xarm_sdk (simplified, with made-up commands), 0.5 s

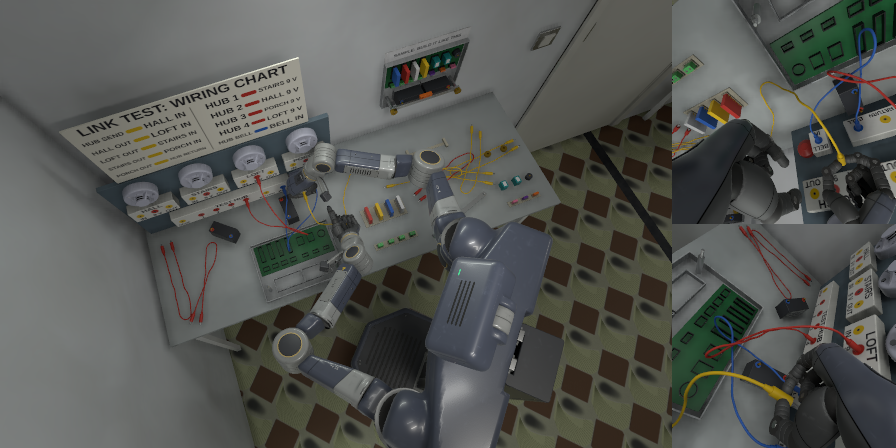R 592 -299 184, -7 -18 -98, 79 59 -16, 0, tips 19 36 106, 18 57 108, 7 45 63, -10 43 56, -22 42 51. L 473 -260 230, 77 -64 0, 17 20 97, 16, tips 15 -25 125, 15 -68 126, 6 -43 74, -10 -40 66, -22 -39 60. Base. Camera 220 192 1474, 17 -32 -93, -91 -40 -3
right.set_servo_cartesian([592.2, -299.1, 184.0, -170.7, 5.6, 127.6])
right.set_gripper_position(2)
right.move_thumb(18.6, 35.9, 105.6)
right.move_index(18.4, 56.9, 108.2)
right.move_middle(6.5, 45.1, 62.9)
right.move_ring(-10.3, 43.0, 55.7)
right.move_little(-22.0, 41.6, 50.9)
left.set_servo_cartesian([473.2, -260.2, 230.4, 90.2, 15.0, 50.2])
left.set_gripper_position(139)
left.move_thumb(14.9, -25.1, 124.5)
left.move_index(15.2, -68.4, 125.8)
left.move_middle(6.2, -43.3, 74.3)
left.move_ring(-9.9, -40.0, 65.7)
left.move_little(-21.7, -39.3, 59.7)
base.move(0.0, 0.0, 0.0)

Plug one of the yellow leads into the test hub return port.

right.set_servo_cartesian([594.5, -295.2, 183.0, -170.7, 5.6, 127.9])
right.set_gripper_position(0)
right.move_thumb(17.6, 46.8, 100.6)
right.move_index(21.4, 43.9, 98.2)
right.move_middle(6.6, 44.5, 62.8)
right.move_ring(-10.6, 43.4, 55.5)
right.move_little(-21.3, 40.8, 51.5)
left.set_servo_cartesian([472.3, -261.3, 230.3, 90.2, 14.9, 50.1])
left.set_gripper_position(141)
left.move_thumb(14.9, -25.0, 124.7)
left.move_index(15.0, -68.6, 125.8)
left.move_middle(6.2, -43.4, 74.1)
left.move_ring(-9.9, -40.0, 65.8)
left.move_little(-21.5, -39.4, 59.8)
base.move(0.0, -0.1, 0.0)
